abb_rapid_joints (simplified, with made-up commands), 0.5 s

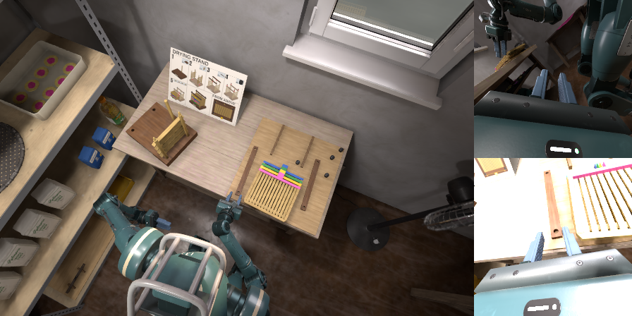R joints 16 0 -56 115 151 85 -136, 438 45 558, 82 11 -56, 13 -99 0, 37. L joints 31 64 -122 70 23 89 127, 167 298 393, 17 -99 4, -58 -13 -81, 23. Torso joints 346. Base. Camera 179 -98 1850, 31 16 -93, 47 -88 0
T_ROB_R: MoveAbsJ [15.8,-0.5,-56.1,114.6,151.5,85.1,-135.7], v10, fine, tool0;
T_ROB_R: g_MoveTo 36.9;
T_ROB_L: MoveAbsJ [31.5,63.6,-122.2,70.3,23.4,89.1,126.9], v10, fine, tool0;
T_ROB_L: g_MoveTo 22.6;
Set_torso [346.1];
Set_base [0.0,0.0,0.0];

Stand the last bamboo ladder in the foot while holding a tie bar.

T_ROB_R: MoveAbsJ [14.2,4.4,-60.0,108.4,138.5,69.8,-123.2], v60, fine, tool0;
